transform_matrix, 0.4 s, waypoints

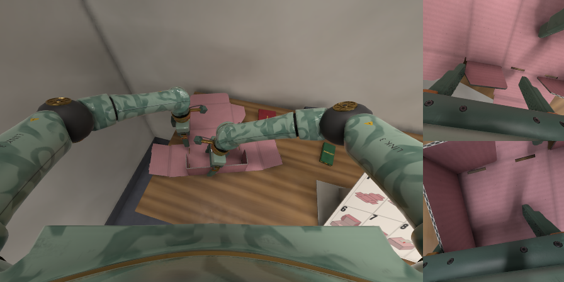R 402 11 816, -1 32 -95, 100 8 2, 99. L 518 110 858, 3 -1 -100, -100 -8 -2, 97. Base. Head 0 57. Camera 110 -1 1436, 54 0 -84, 0 -100 0
right matrix: -0.080 0.997 -0.010 0.402 0.944 0.079 0.319 0.011 0.319 0.016 -0.948 0.816; gripper: 0.099
left matrix: 0.080 -0.996 0.026 0.518 -0.997 -0.081 -0.010 0.110 0.012 -0.025 -1.000 0.858; gripper: 0.097
base: 0.000 0.000 0.000
head: 0.002 1.000

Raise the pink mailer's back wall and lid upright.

right matrix: -0.073 0.997 -0.023 0.401 0.943 0.076 0.323 0.012 0.323 0.002 -0.946 0.806; gripper: 0.100
left matrix: 0.081 -0.997 0.011 0.498 -0.997 -0.081 -0.010 0.108 0.010 -0.010 -1.000 0.875; gripper: 0.096
head: 0.004 1.000
